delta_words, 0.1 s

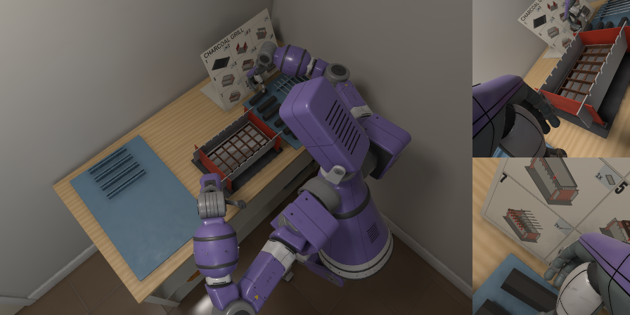R 120 1143 953, 32 91 -28, -68 42 59, 42, tips 15 18 124, 24 75 125, 6 76 125, -10 40 66. L -55 969 364, 0 100 0, 16 0 -99, 28, tips 15 -25 125, 23 -68 126, 6 -68 126, -10 -40 66. Base. Camera 1222, 1 89 46, 100 -1 0

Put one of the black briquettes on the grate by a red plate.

R down 6 close 1t500500500i500500500m500500499r500500500 L right 0 tipaway 0 open 1t500501500i500500500m500501500r500500500 B500500500
